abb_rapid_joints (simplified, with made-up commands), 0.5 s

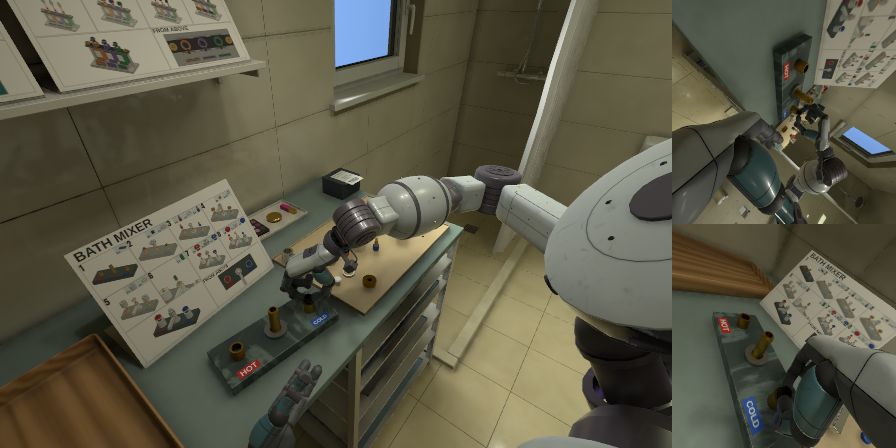R joints 118 43 -82 119 61 -68 46, 700 -12 870, 0 0 -100, 83 55 0, 5, tips 24 38 133, 27 74 136, 9 54 86. L joints 26 28 21 137 108 -71 114, 503 179 972, 7 -85 52, -45 44 78, 119, tips 21 14 152, 30 -130 154, 6 -130 154. Torso joints 288. Base. Camera 236 388 1504, 56 -61 -56, -75 -67 -1
T_ROB_R: MoveAbsJ [118.5,42.8,-81.7,118.7,61.3,-68.3,45.7], v10, fine, tool0;
T_ROB_R: g_MoveTo 5.5;
T_ROB_R: Set_thumb [24.3,38.0,133.0];
T_ROB_R: Set_index [26.6,73.8,135.9];
T_ROB_R: Set_middle [8.6,54.0,86.0];
T_ROB_L: MoveAbsJ [26.2,27.8,21.0,136.8,108.4,-70.7,114.0], v10, fine, tool0;
T_ROB_L: g_MoveTo 119.0;
T_ROB_L: Set_thumb [21.4,13.6,151.9];
T_ROB_L: Set_index [29.9,-129.6,153.6];
T_ROB_L: Set_middle [5.8,-130.1,154.5];
Set_torso [287.7];
Set_base [0.0,0.0,0.0];

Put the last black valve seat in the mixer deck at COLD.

T_ROB_R: MoveAbsJ [118.2,42.7,-81.8,118.5,61.0,-68.1,45.7], v10, fine, tool0;
T_ROB_R: g_MoveTo 2.2;
T_ROB_R: Set_thumb [24.0,41.0,132.6];
T_ROB_R: Set_index [26.7,71.7,135.0];
T_ROB_R: Set_middle [8.5,54.1,86.2];
T_ROB_L: Set_thumb [21.4,13.5,151.9];
Set_base [0.1,-0.2,0.0];
